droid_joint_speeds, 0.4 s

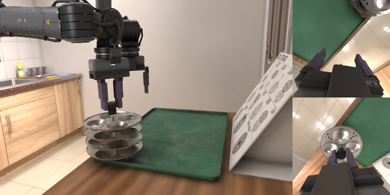R joints -23 0 -1 113 -66 -91 -73, 251 -167 156, 0 0 -100, 64 77 0, 30. L joints -15 15 -43 111 -12 -90 -6, 219 48 151, 0 1 -100, -89 -46 0, 94. Torso joints 696. Base. Camera 549 -706 308, -33 92 -22, 94 33 -4

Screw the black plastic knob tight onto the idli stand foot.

[0.03, 0.12, -0.10, -0.06, 0.03, 0.08, 0.10, 1.00, 0.00, 0.00, 0.00, 0.00, 0.00, 0.00, 0.00, 0.00, 0.000, 0.000, 0.000, 0.000]
